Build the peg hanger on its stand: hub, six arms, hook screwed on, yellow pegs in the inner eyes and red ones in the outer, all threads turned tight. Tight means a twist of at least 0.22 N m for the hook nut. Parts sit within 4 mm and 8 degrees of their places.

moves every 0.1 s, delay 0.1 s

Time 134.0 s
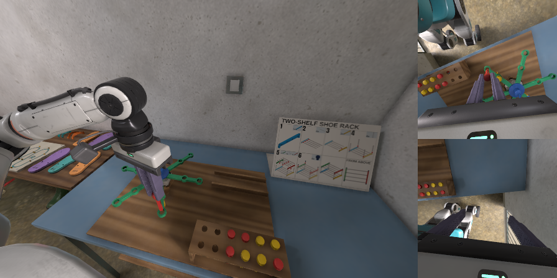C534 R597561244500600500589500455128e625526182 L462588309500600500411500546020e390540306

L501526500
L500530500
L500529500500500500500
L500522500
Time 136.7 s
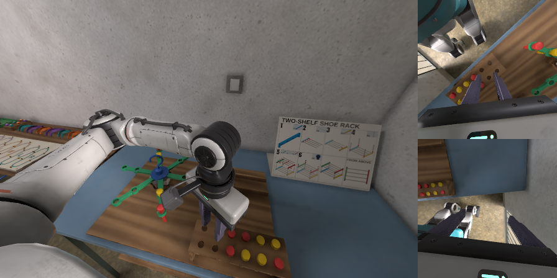C534 R597560244500600500589500455128e625525183 L507601290498600500435499576036e444545327

L547517480500512498500
L532518487500509498500
L517520494500505499500
L507522498e502508499
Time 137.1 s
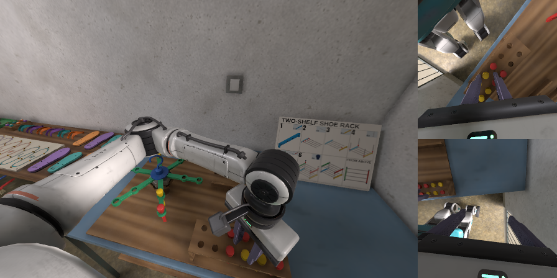C534 R597560244500600500589500455128e625525183 L522608283499600500446499584036e461549324

L502518500
hold
hold
L500500500
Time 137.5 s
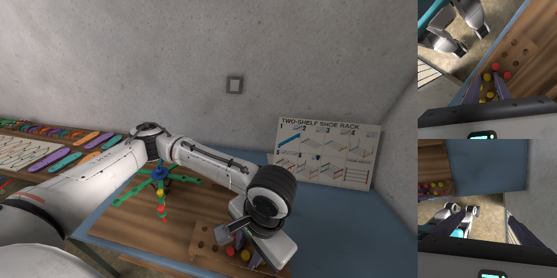C534 R597561244500600500589500455128e625525182 L523614283499600500446500584036e461551324

hold
L499500500500500500464
hold
hold
hold
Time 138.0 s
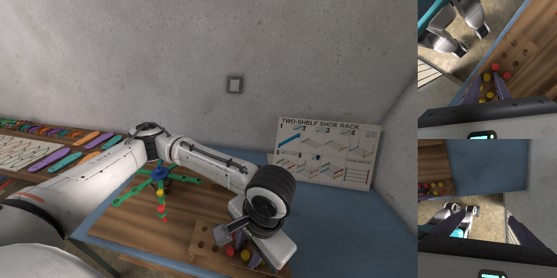C534 R597561244500600500589500455128e625525182 L523614283499600500446500584021e460551324

hold
hold
L500492500
L500479500
L501463500
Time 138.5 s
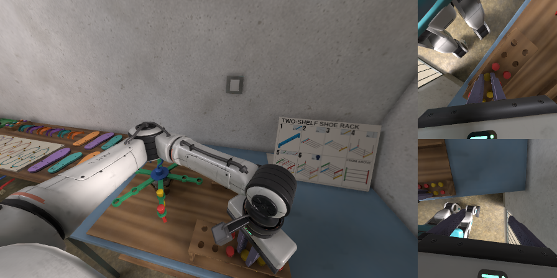C534 R597561244500600500589500455128e625525182 L522611283499600500446500584020e461549324

L501449500e503466502
L498447501499499500500e497457501
L493456503499496500500e492464500
L481466510500491500500e477469501
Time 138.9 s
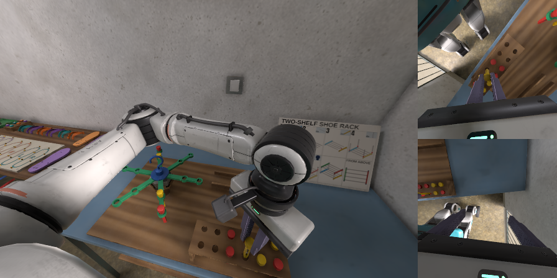C534 R597561244500600500589500455128e625526182 L521588284500600500444500583020e459534325

L463473519500486501500e456474503
L449480525500483501500e441486502
L443487528500482500500e432498498
L441493530500481501500e429503492
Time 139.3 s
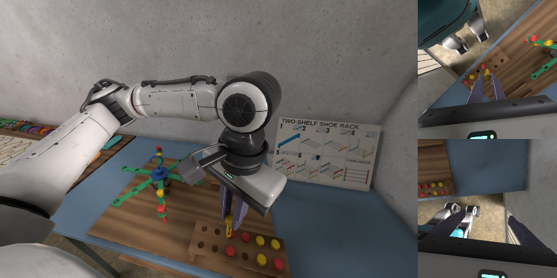C534 R597561244500600500589500455128e625526182 L505579292501600500428500569020e435527325

L440496530500481501500
L439498530500481501500
L439500530500481502500
L439501530500481502500
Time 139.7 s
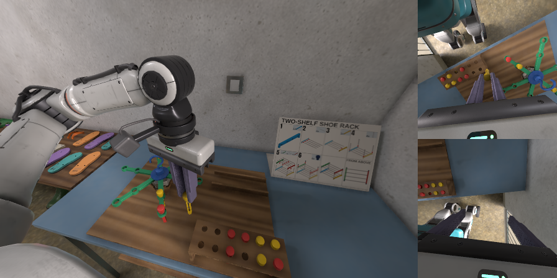C534 R597561244500600500589500455128e625526182 L479577305501600500411501546020e404532316

L439501531500481501500
L439501531501481501500
L438501531501481502500
L442504529500482502500
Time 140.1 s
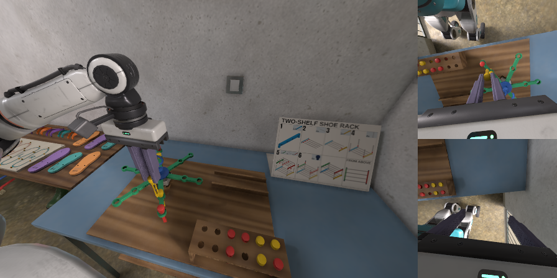C534 R597561244500600500589500455128e625526182 L449577320501600500401501515020e382537298

L448508526500484501500
L461512519501488501500
L479516511501492501500
L493515505
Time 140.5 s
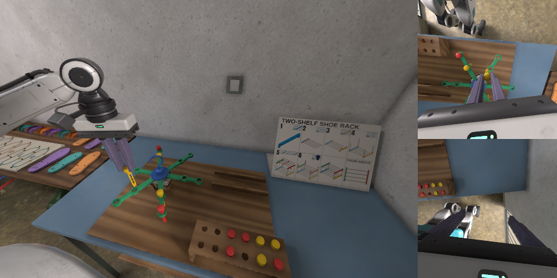C534 R597561244500600500589500455128e625526182 L433581328501600500400501497020e375539287

L498511502500499501500
L499506500
hold
hold
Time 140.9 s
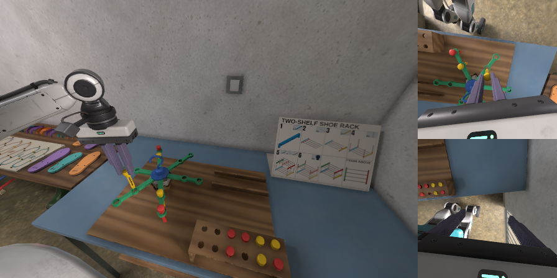C534 R597561244500600500589500455128e625526182 L432585329500600500400500495020e374539286

hold
L500503500
L500508499
L500518499
L500526499
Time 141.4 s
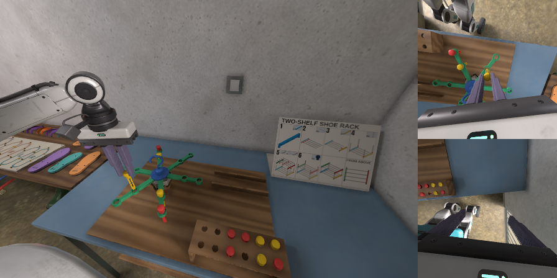C534 R597561244500600500589500455128e625526182 L432589328500600500400500495020e374540285

L500530500
L500529500
L500522500
L500514500
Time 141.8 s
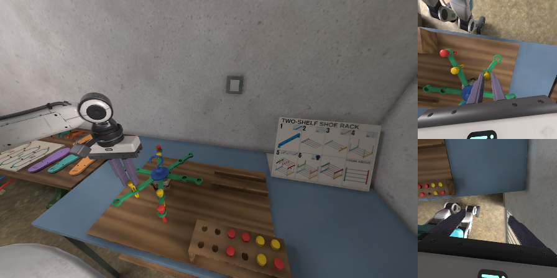C534 R597561244500600500589500455128e625526182 L432600328500600499400500495020e373540283

L500507500
hold
hold
hold
L500499500500500500516
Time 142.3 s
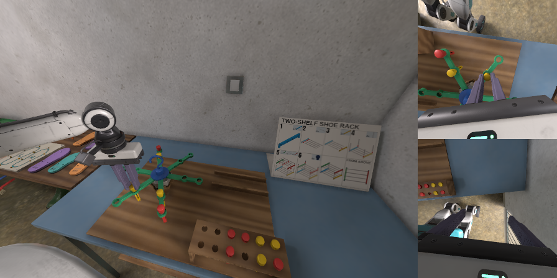C534 R597561244500600500589500455128e625525182 L432603328500600500400500495020e373540283

hold
L500500500
hold
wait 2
L500495500
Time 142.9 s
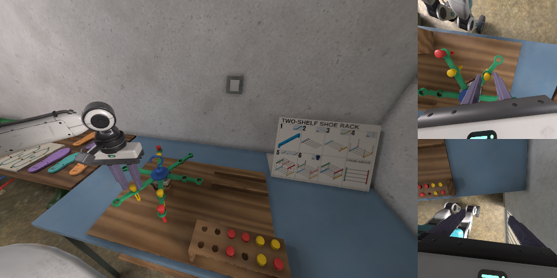C534 R597561244500600500589500455128e625526182 L432603328500600500400500495036e373540283

L500485500
L508481497500498500500
L521484492500496500500
L536490486500494500500
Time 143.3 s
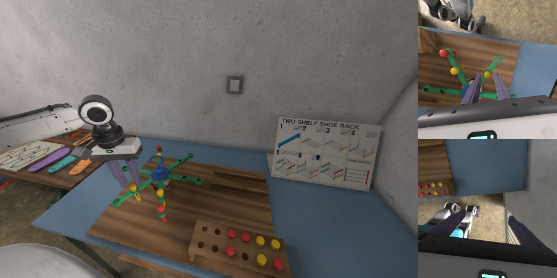C534 R597561244500600500589500455128e625526182 L435597327500600500400500493036e374540286

L552495480500491500500
Re500500499 L562499477500489500500e534498547
L564501475499489500500e543495549
L564502475499489500500
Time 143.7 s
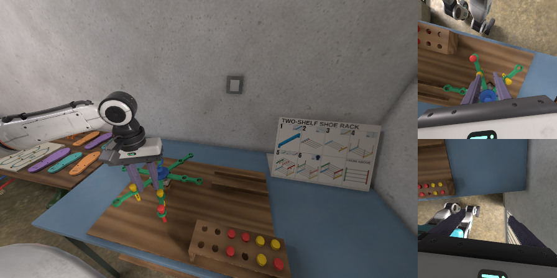C534 R597561244500600500589500455128e625525182 L461595317499600500403499478036e389539305

L565504474499489499500
L565506475500489499500
L564507475500488499500
L564510475499488499500e572498523
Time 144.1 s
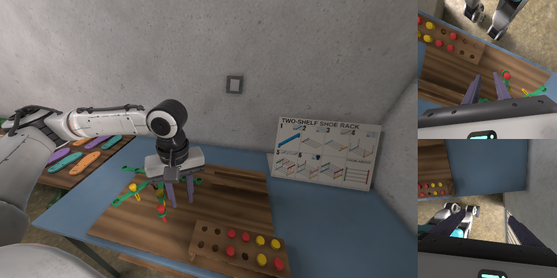C534 R597560244500600500589500455128e625525182 L486597307499600500407499464036e418539323

L563514476499489499500
L554519480500490499500
L540524484500491499500
L524527491500494499500
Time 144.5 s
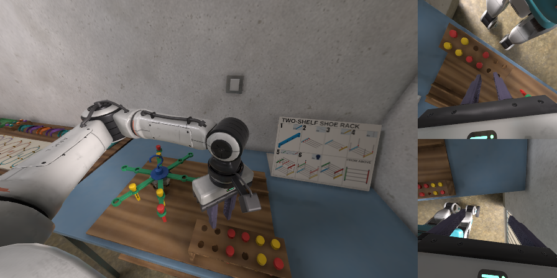C534 R597560244500600500589500455128e625525183 L511603297498600500414499450036e445541327

L510528497
L502521501
hold
L500502501
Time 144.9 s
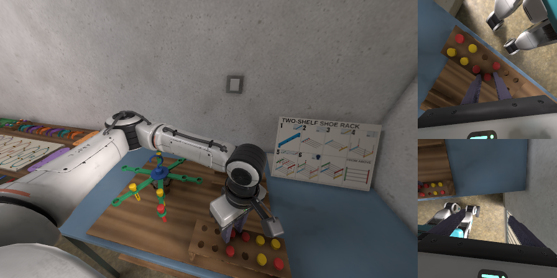C534 R597560244500600500589500455128e625525182 L515613295499600500415499447036e447545327

L500500500500500499500
hold
hold
L500500500500500500464
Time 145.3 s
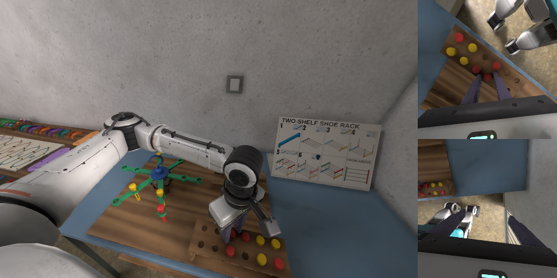C534 R597560244500600500589500455128e625525182 L515613296500600500415500447036e447545327

hold
hold
hold
hold
hold
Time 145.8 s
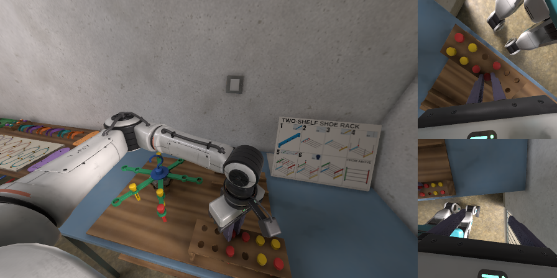C534 R597560244500600500589500455128e625525182 L515613296500600500415500447020e447545327

L500493500
L500480500
L500465500
L500451500
